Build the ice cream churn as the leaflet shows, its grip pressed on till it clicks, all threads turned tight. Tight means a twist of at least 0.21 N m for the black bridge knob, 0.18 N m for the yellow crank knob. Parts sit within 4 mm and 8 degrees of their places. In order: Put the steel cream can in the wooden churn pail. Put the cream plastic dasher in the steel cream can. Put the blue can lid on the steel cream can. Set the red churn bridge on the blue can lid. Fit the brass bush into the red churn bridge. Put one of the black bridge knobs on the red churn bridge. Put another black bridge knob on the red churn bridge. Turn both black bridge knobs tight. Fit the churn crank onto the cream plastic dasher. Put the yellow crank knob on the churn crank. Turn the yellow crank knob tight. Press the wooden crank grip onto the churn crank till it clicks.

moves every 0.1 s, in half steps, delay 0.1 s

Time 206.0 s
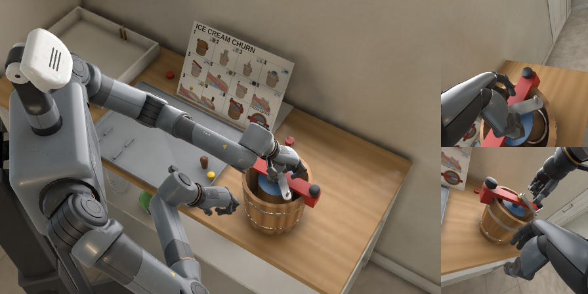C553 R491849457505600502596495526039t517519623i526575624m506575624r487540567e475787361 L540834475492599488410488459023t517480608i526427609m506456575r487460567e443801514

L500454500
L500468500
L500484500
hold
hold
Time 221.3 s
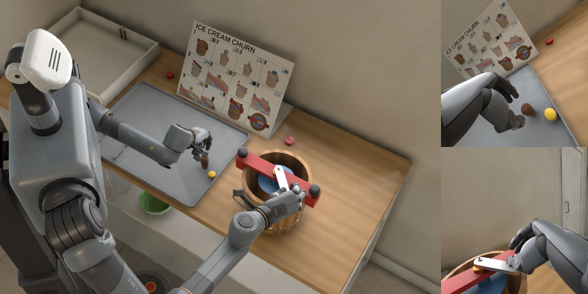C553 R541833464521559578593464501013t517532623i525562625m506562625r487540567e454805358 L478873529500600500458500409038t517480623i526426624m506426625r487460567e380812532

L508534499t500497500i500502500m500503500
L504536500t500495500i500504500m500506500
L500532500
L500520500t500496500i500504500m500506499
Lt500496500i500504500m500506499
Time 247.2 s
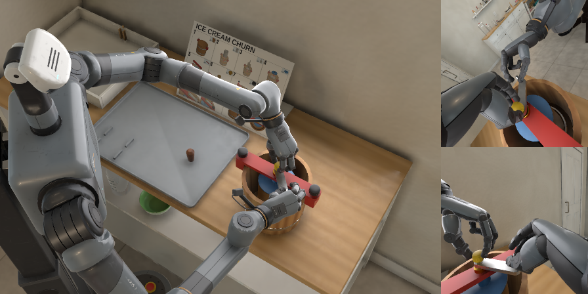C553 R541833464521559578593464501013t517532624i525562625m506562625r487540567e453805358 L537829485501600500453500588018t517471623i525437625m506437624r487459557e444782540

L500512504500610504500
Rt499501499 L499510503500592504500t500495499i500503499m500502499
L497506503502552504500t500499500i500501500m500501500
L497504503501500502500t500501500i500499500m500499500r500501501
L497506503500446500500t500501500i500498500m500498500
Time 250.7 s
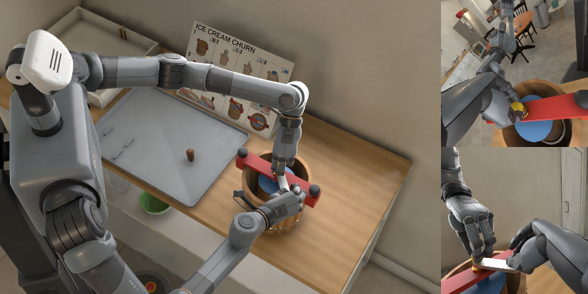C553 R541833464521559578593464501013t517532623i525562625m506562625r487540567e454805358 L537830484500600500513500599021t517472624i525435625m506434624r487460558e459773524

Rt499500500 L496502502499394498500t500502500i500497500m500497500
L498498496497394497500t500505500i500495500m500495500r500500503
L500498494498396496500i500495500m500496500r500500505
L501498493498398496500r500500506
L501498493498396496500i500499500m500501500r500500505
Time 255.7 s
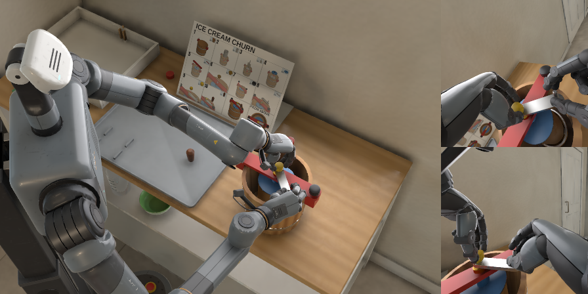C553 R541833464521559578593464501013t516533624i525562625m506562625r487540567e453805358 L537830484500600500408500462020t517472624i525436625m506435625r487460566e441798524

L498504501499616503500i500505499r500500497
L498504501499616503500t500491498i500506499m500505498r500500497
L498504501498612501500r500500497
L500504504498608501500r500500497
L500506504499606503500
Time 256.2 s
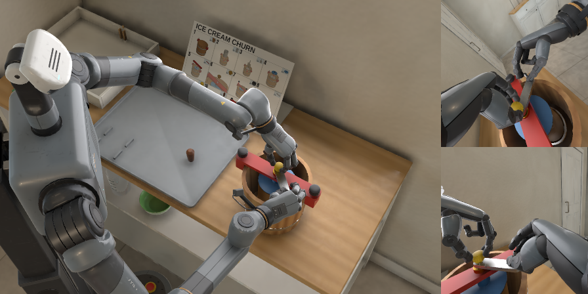C553 R541833464521559578593464501013t516533624i525562625m506562625r487540567e454805358 L537830484500600501421500562018t517470623i525437625m506436624r487460561e439787541

L499506503499606503500r500500497
L499506503499606503500
Rt501499500 L500504504500612504500
L499504503500596504500t500495499i500503500m500503500
L500504500499556503500t500499500i500501500m500501500r500500501
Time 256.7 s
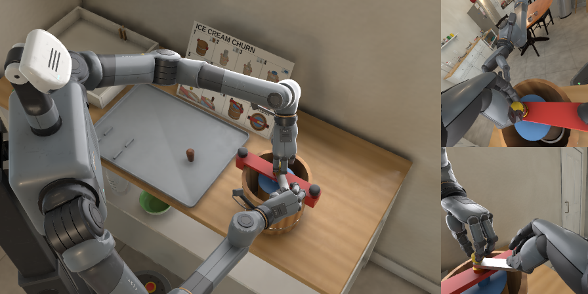C553 R541833464521559578593464501013t517532624i525562625m506562625r487540567e454805358 L537830485500600500508500600018t517470623i525437625m506436624r487460558e455775530

L498504501500502500500t500501500i500499500m500499500
L496504502502446499500t500502500i500498500m500498500
Rt499501500 L497504503500408500500t500502500i500497500m500497500
L498502501499392498500t500502500i500497500m500497500
L500500496498390496500t500503500i500496500m500496500e425550553
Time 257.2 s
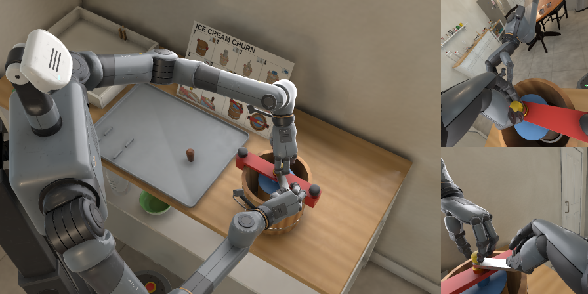C553 R541833464521559578593464501013t517532624i525562625m506562625r487540567e454805357 L537830485499600501476499597024t517473624i525433625m506432624r487460559e452777533

L501498491498392496500i500497499m500497499
L501496493498392496500m500499500e450554504
L500498496498390496500i500498500m500501500r500500502
L500498496498386496500t500501500m500501501r500500505
L503498497500382496500r500500505
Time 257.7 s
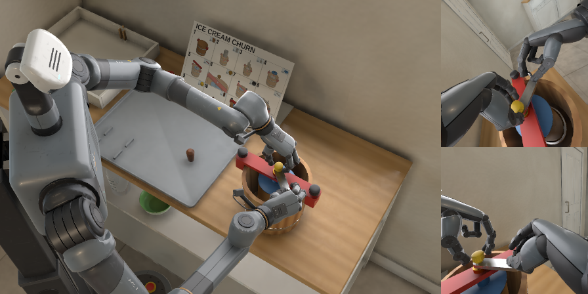C553 R541833464521559578593464501013t517533624i525562625m506562625r487540567e454805358 L537831485499600500405499530030t517476624i526429625m506430624r487460560e437791539

L503496497501382497500t500498500i500502500m500501500r500500506
L501498497501382497500t500495500i499506500m500505500e534522414
L502498499501388497500
L500498500502426499500t500496500i499505500m500505500
L499498498502472499500t500501500i499505500m500505500
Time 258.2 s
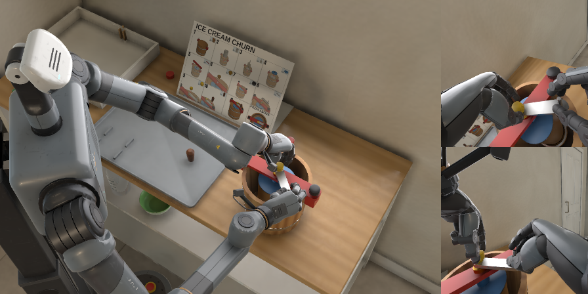C553 R541833464521559578593464501013t517533624i525562625m506562625r487540567e453805358 L537830485500600499426500433022t517473624i525434625m506434625r487460567e442799519

Lt500498499i500502499m500501499
Lt501493498i500503499m500501499r500500498
Lt501487497i500503499m500502499r500500497
Lt501489498m500503499
Li500505499m500504499r500500497
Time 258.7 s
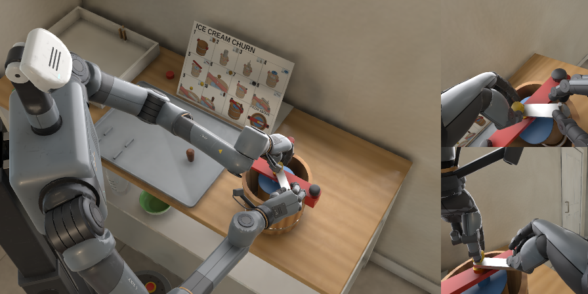C553 R541833464521559578593464501013t517533624i525562625m506562625r487540567e453805358 L537831485500600500430500429019t517471623i525435625m506436624r487460565e444799515

Li500506498m500505498r500500497
Lr500500497
L501500502500520500500r500500497
L500500500501566502500
L498502501501602502500m500504499r500500497e465490588
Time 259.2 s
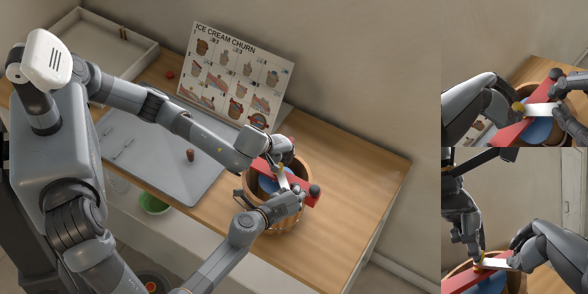C553 R541833464521559578593464501013t517532624i525562625m506562625r487540567e453805358 L537830484500600500421500438018t517471623i525436624m506437624r487460560e443799517

L496502502499614503500
L496504502499614503500
L498506501499616503500r500499499
L498506501499614503500
L499506503499610503500
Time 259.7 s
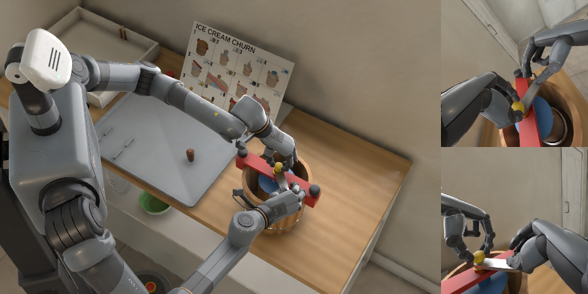C553 R541833464521559578593464501013t517532624i525562625m506562625r487540567e454805358 L537830484500600501407499538018t517471623i525436624m506437624r487459558e437793537

L500506504499606503500m500503499r500499499
L499506507497604503500
L500506504497604503500
L499506503500610504500
L498506501500608504500t500493498i500504499r500499500
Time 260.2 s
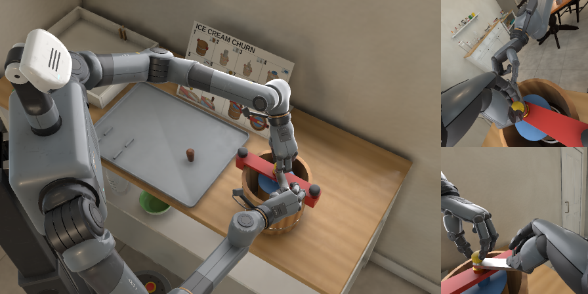C553 R541833464521559578593464501013t517532624i525562625m506562625r487540567e454805358 L537830485501600500480500598018t517470623i525436624m506437624r487458557e449779537

L498506501499572503500t500498500i500501500m500501500
L498504501501524502500t500501500i500499500m500499500r500501500
Rt500501499 L497506503501466502500t500501500m500498500r500501500
L495506504500420500500t500502500i500498500m500498500
L496504502499398498500t500502500i500497500m500497500
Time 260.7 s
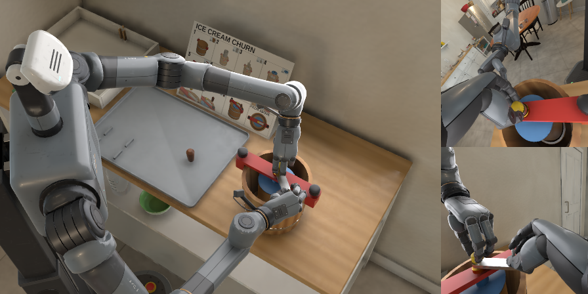C553 R541833464521559578593464501013t517533623i525562625m506562625r487540567e454805357 L537830484500600500503500600022t517473624i525435624m506435624r487458557e458774526

Rt500499500 L497500499499394498500t500504500i500495500m500496500
L500500496499394498500m500496500
L501498493498396496500
L500498494498396496500i500500501m500499500r500500502
L498498496499394498500i500501500r500501505
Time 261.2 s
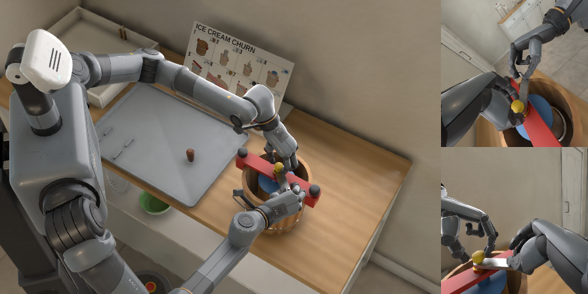C553 R541833464521559578593464501013t517532623i525562625m506562625r487540567e454805358 L537830485499600501419499559031t517476624i526430624m506430624r487458557e441784542

L501498497498390496500i500501500r500501505
L503498497500386496500i500500499r500501506
L503498497501382497500t500495500i500504500m500503500r500500506
L502498499501382497500m500505500
L502498499501396497500t500495500e538508415
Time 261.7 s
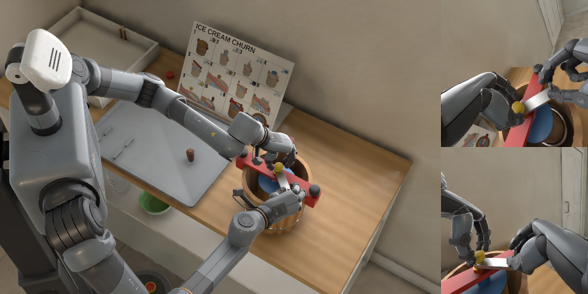C553 R541833464521559578593464501013t517532623i525562625m506562625r487540567e454805357 L537831485500600499409499459027t517475624i525432624m506431624r487460565e440797529

L500498500502440499500t500495500i500505500m500505500r500500501
L498498501503494501500t500501500i500505500m500505500
L497502503501554502500t500499500i500501500m500501500
L496504502501596502500t501494498i500501499m500501499r500500499
L496504502500612500500t501488497i500501499m500501499r500500497e464478589
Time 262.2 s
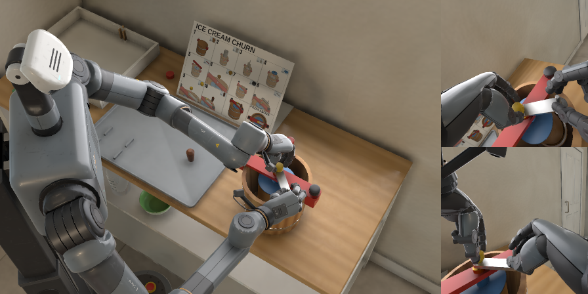C553 R541833464521559578593464501013t517532623i525562625m506562625r487540567e453805358 L537831484500600500413500451021t517473624i525436625m506436625r487460567e443798522

L498502501498616501500t500488497i500504499m500502499
L498504501499616503500i500506499m500504499r500500497
L497504499499614503500r500500497
L498504501499608503500t500492498r500500497
L500504504499602503500r500500497
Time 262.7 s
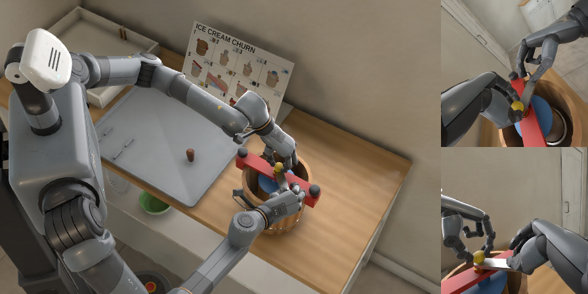C553 R541833464521559578593464501013t517532623i525562625m506562625r487540567e453805358 L537830484500600501415499552018t517470623i525435625m506436624r487459562e438788541

L500506504499602503500
Rt500501501 L499506503499604503500r500500497
L499504503500608504500
L499504503500612504500t500492498
L498504501500586504500t500496499i500502499m500502499r500499500
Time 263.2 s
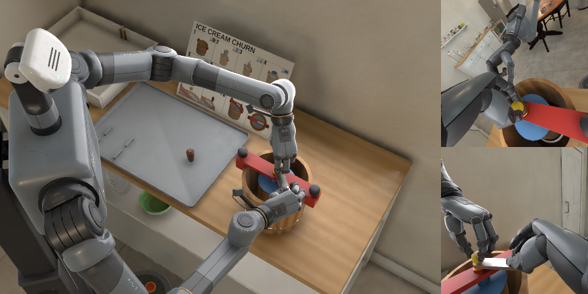C553 R541833464521559578593464501013t517532624i525562625m506562625r487540567e453805358 L537830485501600500495500600018t517470623i525435625m506436624r487459558e452776535

L498502501499542503500t500501500i500499500m500499500r500500502
Rt499501499 L498504501501482502500t500501500
L496504502502430499500t500502500i500498500m500498500
L496504502502402499500t500502500i500498500m500497500
L497500499499394498500t500503500i500496500m500496500
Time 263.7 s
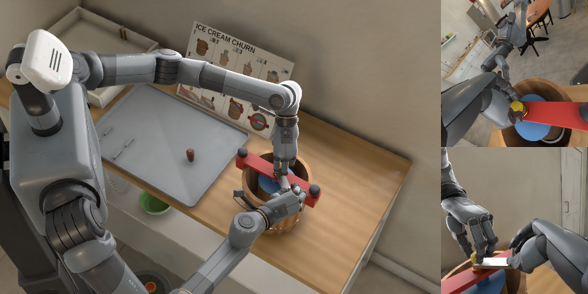C553 R541833464521559578593464501012t516533623i525562625m506562625r487540567e453805358 L537831485500600501490499600023t517473623i525433625m506434624r487459560e455775530

L500498494497392497500t500504500i500496500m500495500r500500503e429552547
L501498491497394497500m500497500r500500505
L501498493498396496500m500499500
L500496496498394496500r500500503
L500498496498390496500r500500502
